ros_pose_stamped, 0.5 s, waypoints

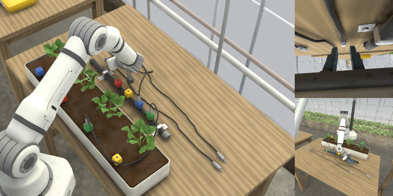R 736 -59 30, 54 62 -58, -76 65 -1, 25. Base. Camera -438 -504 1252, 62 15 -77, 24 -97 1
pose: {position: {x: 0.7359, y: -0.0590, z: 0.0300}, orientation: {x: -0.373, y: 0.806, z: 0.188, w: 0.420}}
gripper: {position: 0.0252}
base: {forward: 0.0000, left: 0.0000, turn_left: 0.000}

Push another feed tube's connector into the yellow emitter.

pose: {position: {x: 0.7417, y: -0.0531, z: 0.0151}, orientation: {x: -0.370, y: 0.807, z: 0.186, w: 0.421}}
base: {forward: -0.0002, left: 0.0000, turn_left: 0.000}
